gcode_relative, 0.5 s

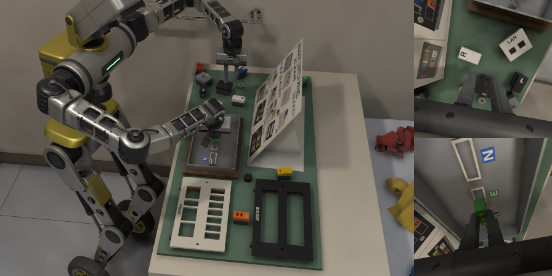R 428 109 72, -16 43 -89, -94 -35 -1, 14. L 369 361 129, 0 0 -100, -94 -35 0, 24. Base. Camera 1015 -1145 1311, -33 66 -67, 89 45 1

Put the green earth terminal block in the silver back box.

T1 G91 G1 X0.6 Y-0.2 Z-11.3 A-0.2 B0.6 C-0.4 S0.0
